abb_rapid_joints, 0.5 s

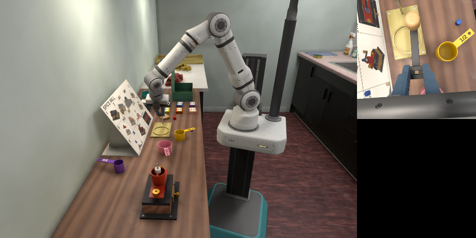R joints 57 21 113 -27 58 -52, 230 -415 180, -40 -9 -91, -21 98 0, 21. Torso joints 545. Base. Camera 1231 90 704, -83 -33 -45, -36 93 -2
MoveAbsJ [56.7,21.4,112.6,-26.7,58.3,-52.3], vmax, fine, tool0;
g_MoveTo 20.6;
Set_torso [544.5];
Set_base [0.0,0.0,0.0];

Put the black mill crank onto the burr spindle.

MoveAbsJ [40.3,24.6,103.0,-21.2,68.5,-44.8], vmax, fine, tool0;
g_MoveTo 10.8;
